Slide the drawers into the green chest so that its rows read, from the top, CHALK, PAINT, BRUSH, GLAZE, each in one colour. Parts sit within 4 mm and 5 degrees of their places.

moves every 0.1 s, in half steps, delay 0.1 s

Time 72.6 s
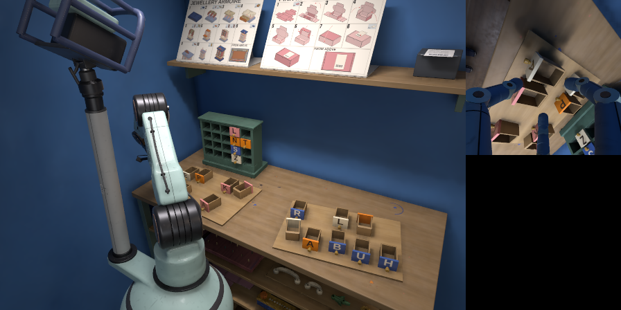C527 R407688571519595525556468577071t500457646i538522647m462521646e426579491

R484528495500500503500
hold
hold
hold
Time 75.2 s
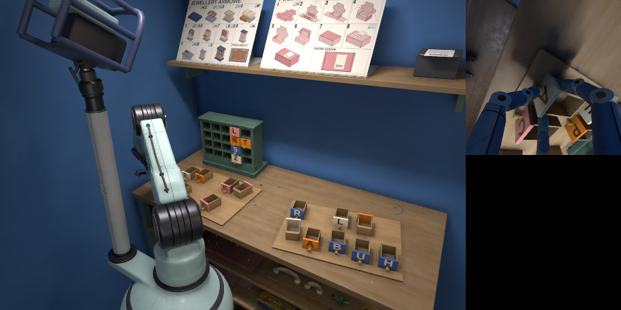C527 R406703571518595525556469577042t500485645i532516646m468516646e424587497

Rt500508495
Rt500504498i479494493
Rm521494493
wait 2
R500484500
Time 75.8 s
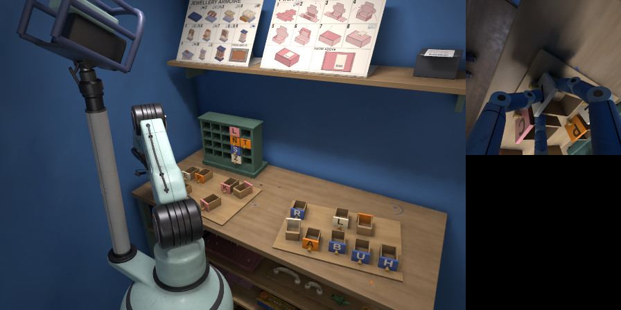C527 R406703571518595525556469577035t500490642i531512645m469512645e424587497

R503464500
R516446505m522495493
R534438513
R566450523500498500500
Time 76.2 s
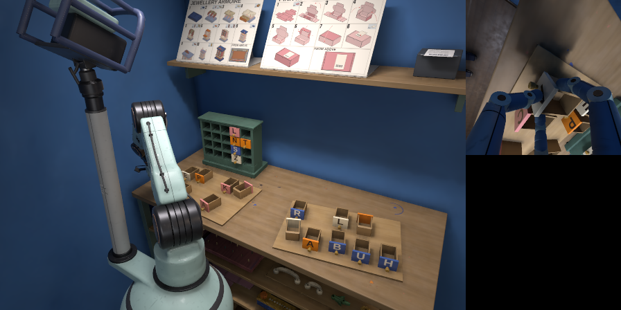C527 R408695572518595525556469577035t500490642i531512645m469512645e427582494

R597466535
R614482541500498500500
R615492540
R617498541500498497500i478495493
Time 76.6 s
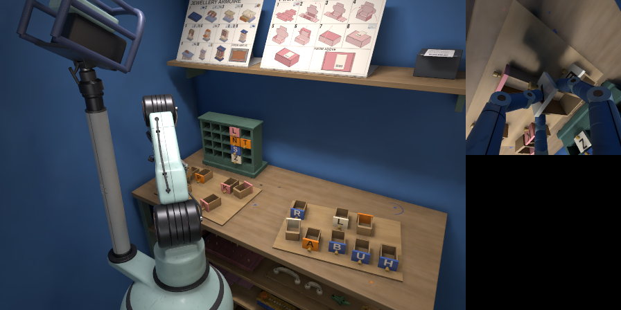C527 R429688579517595525555470578035t500490642i531512645m469512645e439580495

R616500544
R613502547502498499500
R611502548
R600502553500498500500
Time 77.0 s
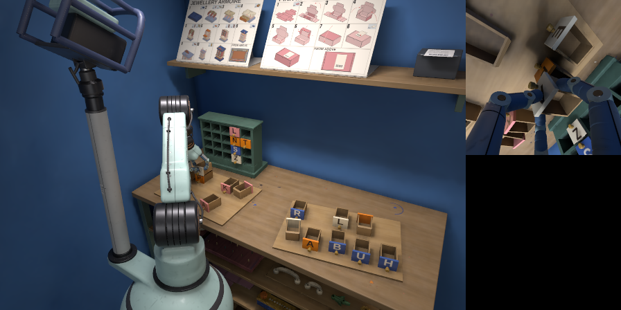C527 R454688588518595525554469578035t500490642i531512645m469512645e451585500

R582502554
R553500546
R528500532m522496493
R511500515
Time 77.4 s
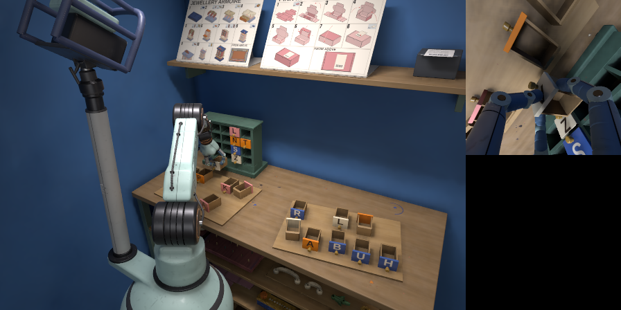C527 R469688599517595525554470579035t500490642i531512645m469512645e457594505

hold
R500498500502500499500
Rt500503499i478496493
R500500500502500499500
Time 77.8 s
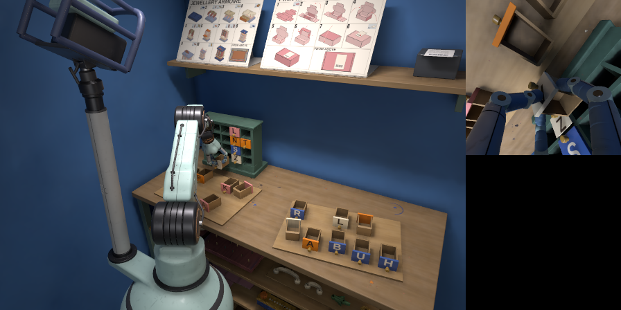C527 R470688600517595526553469579035t500490641i531512645m469512645e457594505

R501500502505500496500
R502498506506502495500
R505496511
R509500516
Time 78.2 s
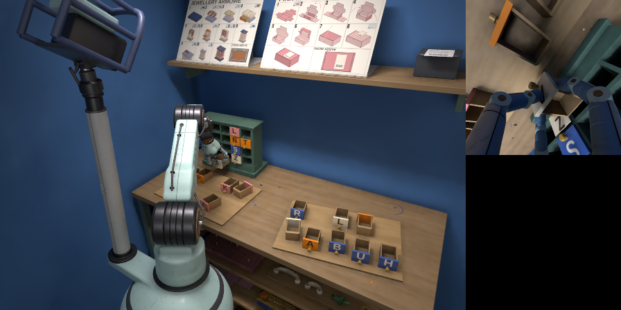C527 R471688601520594528553465577035t500491642i531512645m469512646e457594505

R516500523
R521502529
R521500529
R516500525502500499500
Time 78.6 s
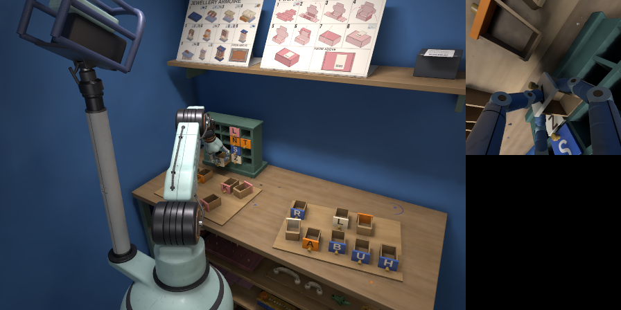C527 R474688606520594528553466577035t500491642i531512645m469512646e458600508

R509500516
hold
Rm523496492
hold
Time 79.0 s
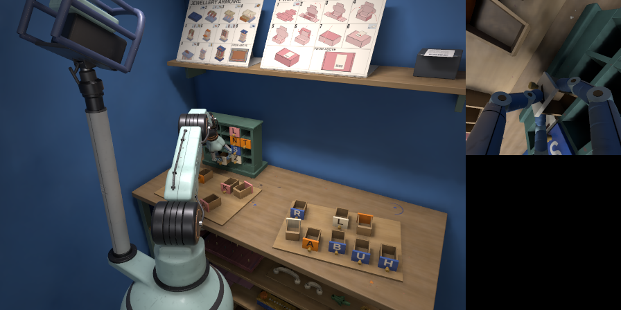C527 R476688609520594529553465577035t500491642i531512645m469512646e459603508

Rt500502499i483497495m516495495
Rt500501500i494499499m506499499
Rt500499500i501500500m499500500
Rt500497500i503502500m497502500
Rt500495500i504502500m496503500
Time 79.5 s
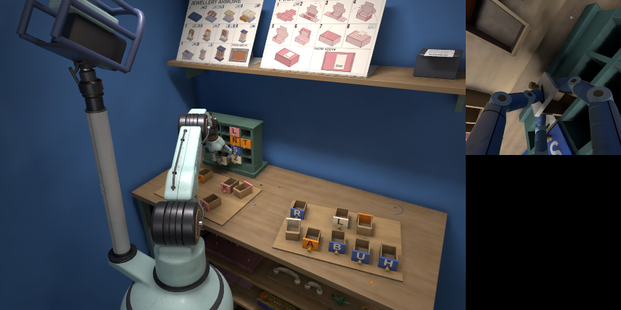C527 R476688609520594529553465577037t500490642i533512646m467513646e459603508

Rt500471503i513511500m487511500
Rt500471504i511511501m489511501
Rt500476503i505508500m495507500
Ri497501500m503501500
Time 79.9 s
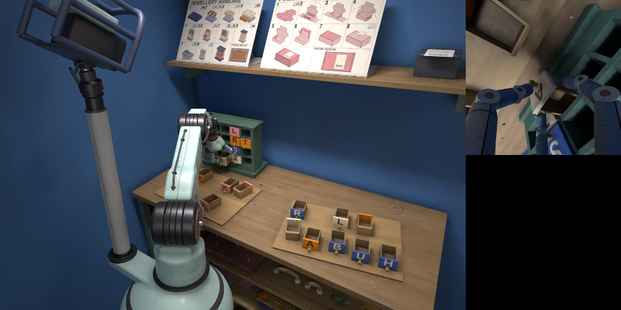C527 R476688609520594529553465577073t500464646i543522647m457522647e459603508

Rt500496501i495499500m506499500
R499500498
R493500490
R486500481t500499500
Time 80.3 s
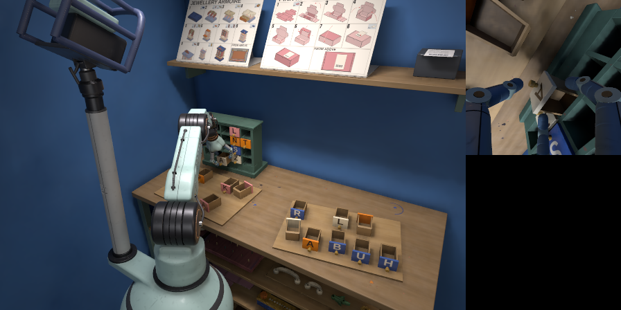C527 R476688608520594529553465577072t500457647i539522646m462522647e459601508

R479498471i499500500
R479500464
R492504461500502500500
R510512463502504499500
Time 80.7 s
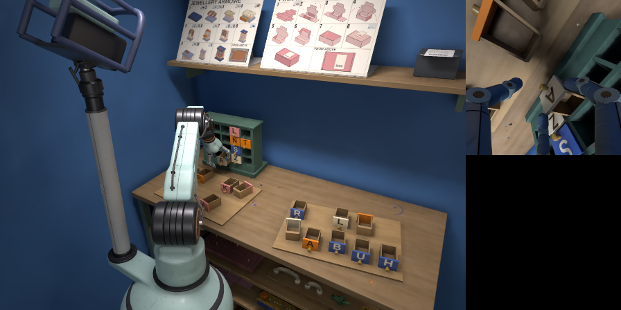C527 R472688602520593529553464577071t500456647i538522647m462522647e457593504

R526516468502504499500
R535518480502506499500
R534504503
R526492523
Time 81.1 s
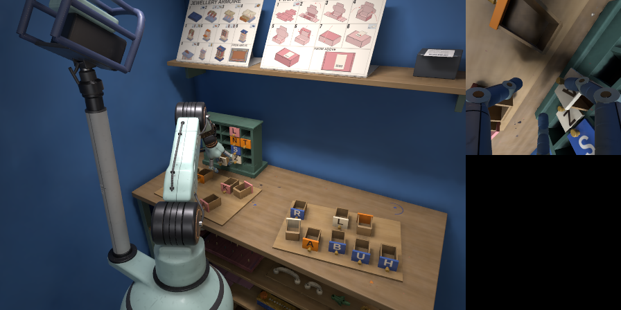C527 R477692596522593530556463574071t500456647i538522647m462522647e460591503

R523492535
R521502536502500499500
R519504533
R516502528
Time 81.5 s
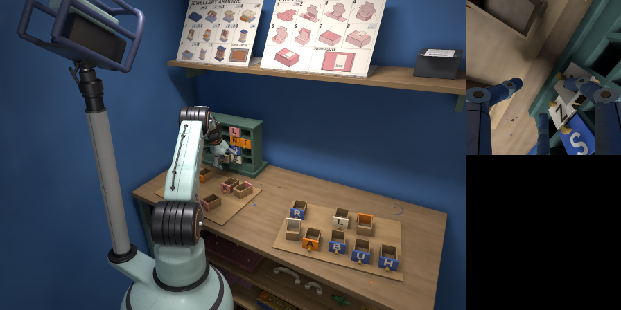C527 R482691603523593530556463574071t500456647i538522646m462522647e462598506

R512500521
R509500513
hold
R502500503
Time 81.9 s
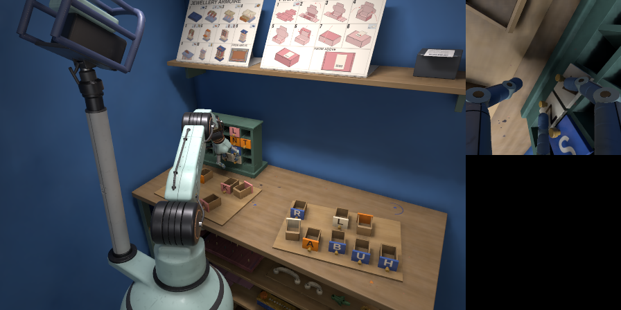C527 R485691607523593530556462574070t500456647i537520646m462522647e463602508

hold
Ri500503501
R499502498i501504501
R488502484i501505501
R471500467
